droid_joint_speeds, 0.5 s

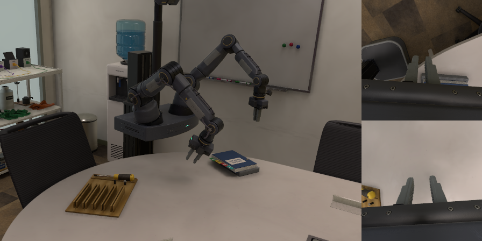R joints 6 57 1 78 -23 77 -115, 453 -235 102, -50 -3 -86, 68 60 -42, 29. L joints 20 31 15 94 -34 57 -96, 485 305 200, 0 0 -100, 95 -30 0, 12. Torso joints 541. Base. Camera 1500 -1588 836, -61 73 -30, 76 65 5

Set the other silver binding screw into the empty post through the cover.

[0.43, -0.39, -0.24, 0.41, -0.03, -0.41, -0.13, 0.73, 0.00, 0.00, 0.00, 0.00, 0.00, 0.00, 0.00, 0.89, -0.001, 0.000, 0.000, 0.000]
